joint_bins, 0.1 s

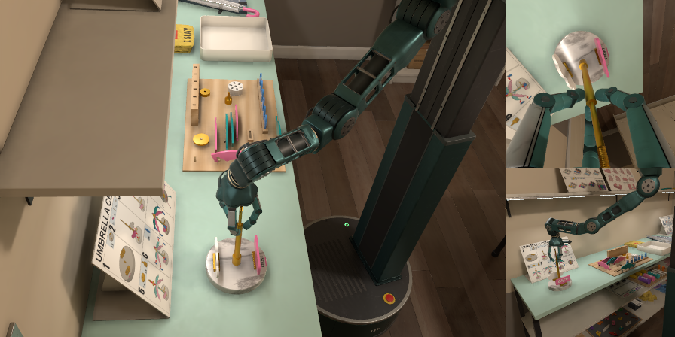R joints -24 52 49 -29 -97 -94, 605 213 195, -4 20 -98, -41 89 20, 18, tips 0 -18 152, 15 9 152, -15 8 152. Torso joints 788. Base. Camera 881 903 1183, -27 -63 -72, -94 32 7

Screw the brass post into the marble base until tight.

130 126 132 137 142 93 35 128 128 128 128 128 128 128 128 128 128 128 128 128
